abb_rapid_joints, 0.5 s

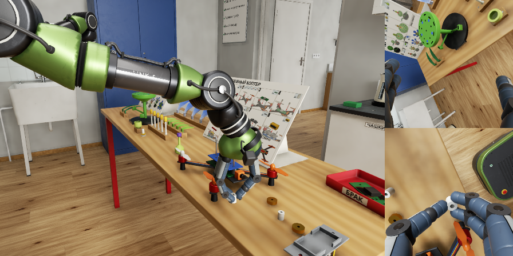R joints 17 -6 83 -12 -41 -161, 439 -343 851, -5 3 -100, -87 49 5, 2, tips 0 -10 144, 12 11 146, -12 8 145. L joints 34 0 109 0 -103 0, 481 494 1065, 59 41 -70, -58 -39 -72, 126, tips 0 75 145, 12 -74 147, -12 -74 147. Torso joints 830. Base. Camera 52 -688 1148, 59 76 -27, 79 -62 -1
T_ROB_R: MoveAbsJ [16.9,-6.3,82.8,-11.6,-40.8,-160.8], vmax, fine, tool0;
T_ROB_R: g_MoveTo 2.2;
T_ROB_R: Set_thumb [0.0,-9.5,144.0];
T_ROB_R: Set_index [11.5,11.0,146.0];
T_ROB_R: Set_middle [-11.5,8.5,145.3];
T_ROB_L: MoveAbsJ [34.2,-0.1,109.1,-0.2,-103.0,0.2], vmax, fine, tool0;
T_ROB_L: g_MoveTo 126.1;
T_ROB_L: Set_thumb [0.0,75.2,145.4];
T_ROB_L: Set_index [11.5,-74.1,146.5];
T_ROB_L: Set_middle [-11.5,-74.1,146.5];
Set_torso [829.7];
Set_base [0.0,0.0,0.0];

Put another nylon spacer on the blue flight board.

T_ROB_R: MoveAbsJ [5.4,-4.3,96.8,-11.1,-57.5,-161.0], vmax, fine, tool0;
T_ROB_R: g_MoveTo 0.0;
T_ROB_R: Set_thumb [0.0,-6.0,142.6];
T_ROB_R: Set_index [11.5,7.1,144.2];
T_ROB_R: Set_middle [-11.5,6.9,144.2];
T_ROB_L: MoveAbsJ [34.2,-0.1,109.0,-0.2,-103.0,0.2], vmax, fine, tool0;
Set_base [0.1,0.0,0.0];
